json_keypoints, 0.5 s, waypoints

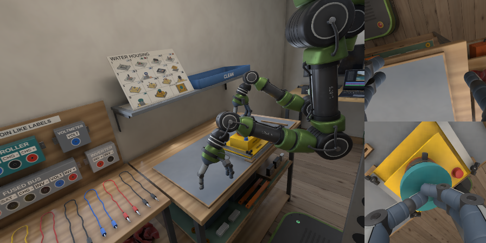R 441 10 196, -5 -8 -100, -58 -81 9, 0, tips 0 -5 140, 12 3 141, -12 18 148. L 298 457 124, -1 1 -100, 33 94 1, 109, tips 0 64 146, 12 -63 147, -12 -63 147. Base. Camera -70 866 586, 74 -58 -35, -66 -74 -16
{"right": {"points": [447.4, 19.4, 315.8, 447.2, 18.2, 195.4, 435.6, 2.0, 197.2], "thumb": [0.0, -4.9, 140.3], "index": [11.5, 2.9, 141.2], "middle": [-11.5, 18.4, 147.9]}, "left": {"points": [299.1, 456.3, 243.9, 319.5, 518.5, 124.3, 277.1, 396.3, 123.5], "thumb": [0.0, 63.7, 145.8], "index": [11.5, -62.9, 146.6], "middle": [-11.5, -62.7, 146.6]}, "base": [0.0, 0.0, 0.000]}

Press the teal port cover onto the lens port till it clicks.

{"right": {"points": [445.3, 17.9, 314.7, 447.6, 16.3, 194.4, 436.0, 0.1, 196.0], "thumb": [0.0, 8.7, 132.7], "index": [11.5, -1.2, 139.4], "middle": [-11.5, -4.1, 138.0]}, "left": {"points": [299.2, 456.3, 243.7, 319.6, 518.9, 124.3, 277.1, 396.4, 123.2], "thumb": [0.0, 64.0, 145.8], "index": [11.5, -62.8, 147.2], "middle": [-11.5, -62.9, 147.0]}}
